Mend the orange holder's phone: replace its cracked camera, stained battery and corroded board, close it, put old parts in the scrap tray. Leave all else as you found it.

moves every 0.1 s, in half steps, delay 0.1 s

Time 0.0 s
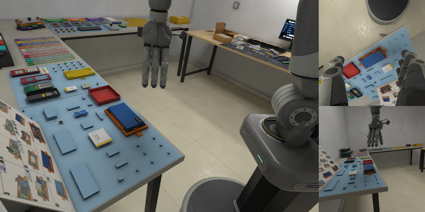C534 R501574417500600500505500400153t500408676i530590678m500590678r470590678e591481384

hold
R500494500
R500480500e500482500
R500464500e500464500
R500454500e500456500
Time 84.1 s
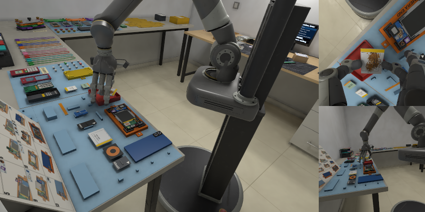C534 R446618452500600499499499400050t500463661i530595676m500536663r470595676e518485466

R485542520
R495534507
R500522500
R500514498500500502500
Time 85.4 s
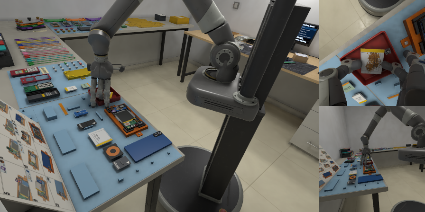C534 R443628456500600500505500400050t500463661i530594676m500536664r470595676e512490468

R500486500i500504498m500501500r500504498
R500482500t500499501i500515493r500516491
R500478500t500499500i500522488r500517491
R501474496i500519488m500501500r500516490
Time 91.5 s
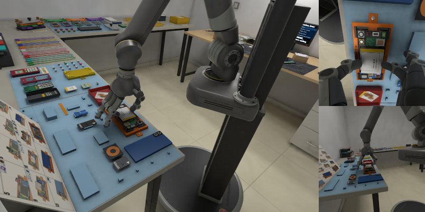C534 R475623414496600500421497438050t500462662i530595676m500535663r470605672e532476439

hold
hold
hold
R500504500
R500508500
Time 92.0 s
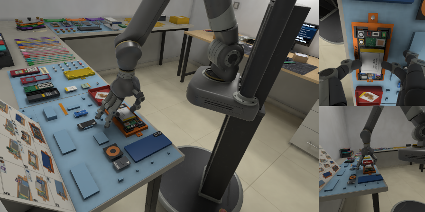C534 R475624414496600500421497438050t500462662i530595677m500535663r470605672e531476439

R500508502
R500506502
R504504501
R506504499
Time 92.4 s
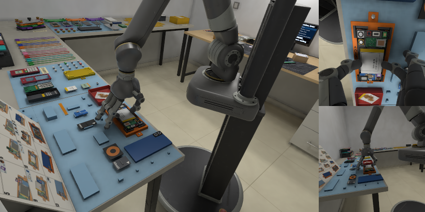C534 R475625414496600501421498438050t500462662i530595677m500535663r470605672e530476439

R504504499498500498500
R502504500499500496500
hold
R502502498500500498500
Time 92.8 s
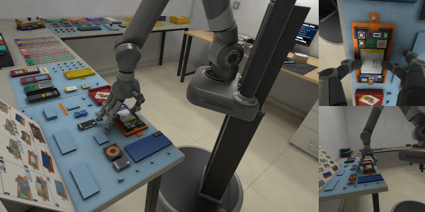C534 R476626414498600500421499438050t500462661i530594677m500535664r470605672e529477439

hold
hold
hold
hold
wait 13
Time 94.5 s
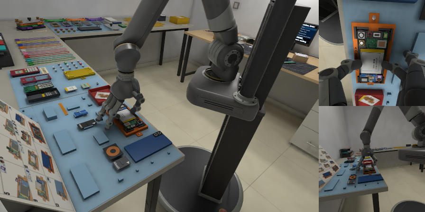C534 R476626414499600500421499438050t500462661i530594677m500536664r470605672e529477439

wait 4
R502500500t500505498m500492497
Rt500501500m500498500
R502498498t500499501m500501502
R502496498t500498503m500502503
R500492500
R500488500m500501502
R500484500i500513493m500501500r500508494
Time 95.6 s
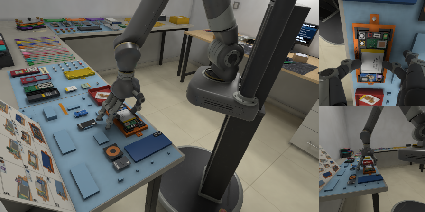C534 R476624414499600500421499438054t500460664i530594677m500538667r470605672e530476440

R500482500i500519490r500514490
R500482500t500499500i500523485r500515489
R500484500r500512491
R500490500i500506495r500507494
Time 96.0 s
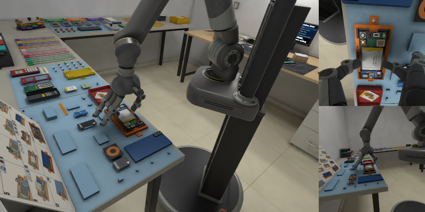C534 R476620414499600500421499438055t500460665i530615665m500538666r470620661e533475440

Ri500505496r500504496
Rr500503497
Ri500505496r500504497
R499498504t500502497i500508493m500496494r500504497
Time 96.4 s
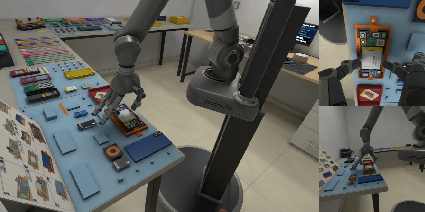C534 R476620414499600500421499438056t500459665i530618663m500538666r470622660e533475441

R494494515t500512493m500489494
R487490533m500489495
R478496557498500500500m500490498
R472508571
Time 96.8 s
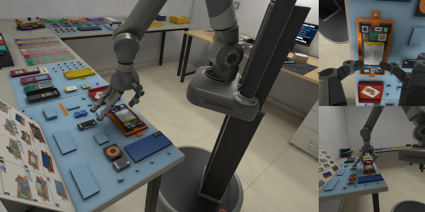C534 R473619421499600500421499438034t500470658i530623659m500527660r470623658e534474444

R478524555498500500500t500502500m500496500
R488534531t500504501
R494530511t500504500i500501499m500499499r500501499
R498520502t500506499i500499501m500495498r500499501
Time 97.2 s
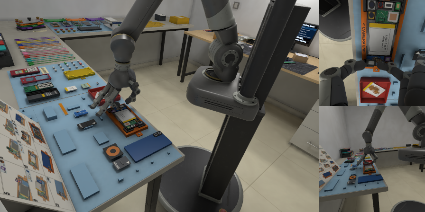C534 R470625429499600498421498438027t500474658i530623658m500523660r470623659e528477447

R500512500t500499500i500502498m500499500r500502498
R502510500t500501499i500500499m500495498r500500499
Rt500500501i500502498m500502501r500503497
Ri500504496r500504496
